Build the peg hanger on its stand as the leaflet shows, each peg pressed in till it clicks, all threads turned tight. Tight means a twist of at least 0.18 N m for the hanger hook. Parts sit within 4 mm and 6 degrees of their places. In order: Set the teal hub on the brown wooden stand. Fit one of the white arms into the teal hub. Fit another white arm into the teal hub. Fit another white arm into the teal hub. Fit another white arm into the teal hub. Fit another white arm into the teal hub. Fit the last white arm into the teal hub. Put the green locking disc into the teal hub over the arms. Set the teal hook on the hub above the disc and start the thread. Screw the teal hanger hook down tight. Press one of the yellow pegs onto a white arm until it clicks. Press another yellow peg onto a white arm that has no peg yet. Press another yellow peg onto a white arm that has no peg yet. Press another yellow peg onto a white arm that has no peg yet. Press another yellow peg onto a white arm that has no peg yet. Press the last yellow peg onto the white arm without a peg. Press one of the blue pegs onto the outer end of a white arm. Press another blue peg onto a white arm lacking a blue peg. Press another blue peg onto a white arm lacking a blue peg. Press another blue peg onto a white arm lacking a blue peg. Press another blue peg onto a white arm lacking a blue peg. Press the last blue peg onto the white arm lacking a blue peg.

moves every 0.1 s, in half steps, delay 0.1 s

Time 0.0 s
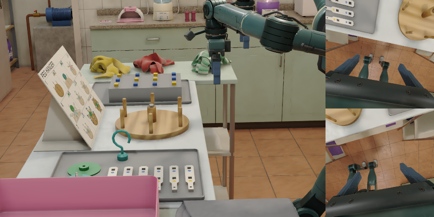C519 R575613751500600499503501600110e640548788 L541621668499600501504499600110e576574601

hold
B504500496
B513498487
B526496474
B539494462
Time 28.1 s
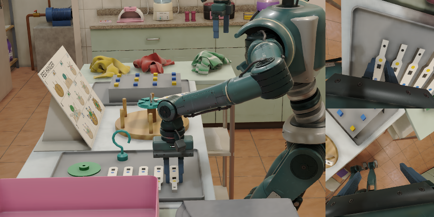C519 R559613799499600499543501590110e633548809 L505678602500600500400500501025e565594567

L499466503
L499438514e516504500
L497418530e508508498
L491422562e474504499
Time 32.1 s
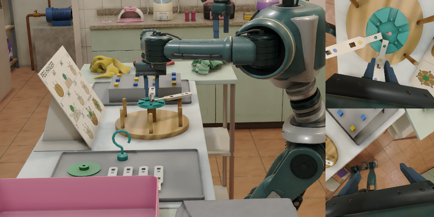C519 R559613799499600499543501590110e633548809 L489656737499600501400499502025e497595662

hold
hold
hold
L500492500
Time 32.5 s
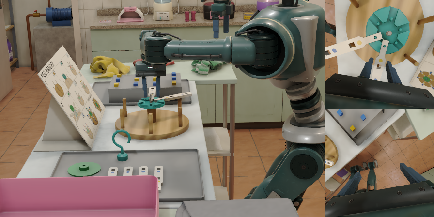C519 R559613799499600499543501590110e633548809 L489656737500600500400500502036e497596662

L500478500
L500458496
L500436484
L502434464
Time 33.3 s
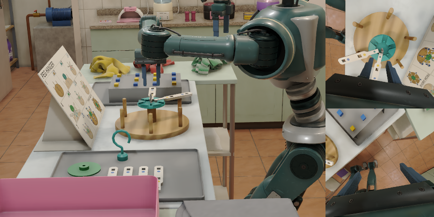C519 R559613799499600499543501590110e633548809 L489642718500600500400499502036e495589642

L505530373
L506532370
L506532370
L507530372e548510382
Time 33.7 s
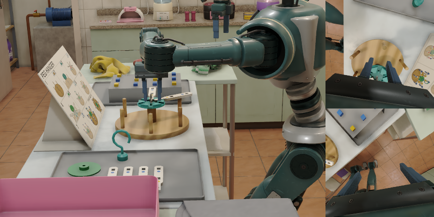C519 R559613799499600499543501590110e633548809 L490649691499600501400499502036e500593615

L507530372e560508387
L505528373e570508392
L505530373e581508398
L506528375
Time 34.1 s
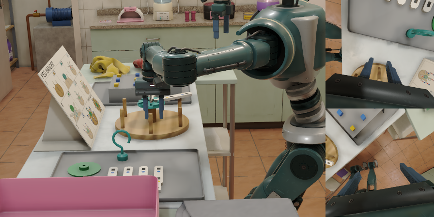C519 R559613799499600499543501590110e633548809 L491655663499600500400499502036e515594591

L505528373
L505528373
L505530373
L505530373
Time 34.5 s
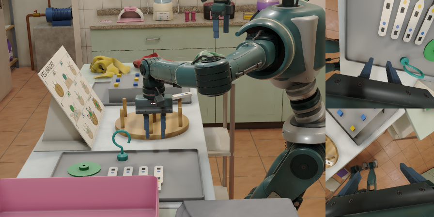C519 R559613799499600499543501590110e633548809 L492661635499600500400499502036e537595575

L505528373500498500500
L505526380
L505524392e563498481
L503518416e546504487
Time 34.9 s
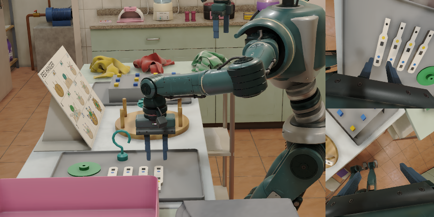C519 R559613799499600499543501590110e633548809 L493667610500600500400500501036e554594568

L502512445
L501506471
L501502490499500498500
hold
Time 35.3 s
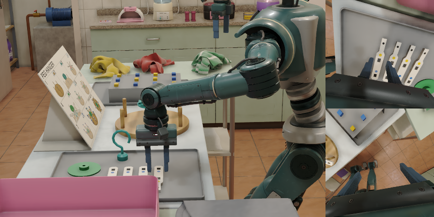C519 R559613799499600499543501590110e633548809 L493669602500600500400500501036e558594568

hold
L500510500
L501520502
L501530502
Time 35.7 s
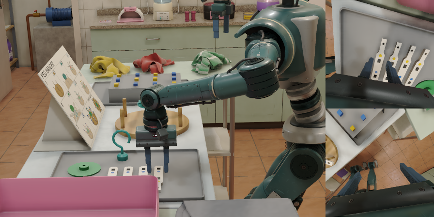C519 R559613799499600499543501590110e633548809 L493671602500600500400500501036e557594568

L502534499
L502530499
L500524500
hold
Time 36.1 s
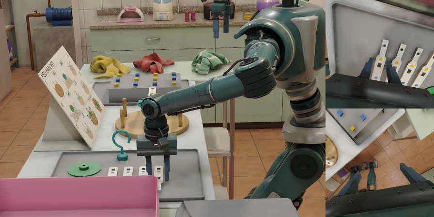C519 R559613799499600499543501590110e633548809 L494677602500600500400500501036e555594568

L500504500500500500464
hold
hold
hold
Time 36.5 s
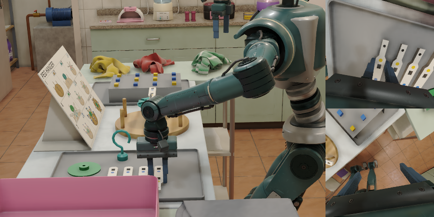C519 R559613799499600499543501590110e633548809 L494678602500600500400500501026e555594568

hold
hold
L500498500
L500486500
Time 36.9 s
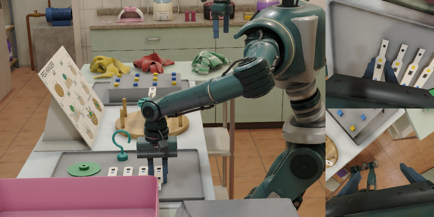C519 R559613799499600499543501590110e633548809 L494678602500600500400500501025e555594568

L499470503
L497448514500498500500
L494436529500494500500
L489442560500486500500
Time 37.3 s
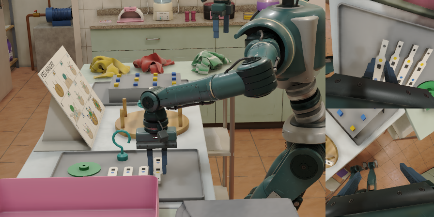C519 R559613799499600499543501590110e633548809 L493668605500600500400500499025e556593568

L484456589500478500500
L478468611500474500500
L477474621500472500500
L478476626500470500500
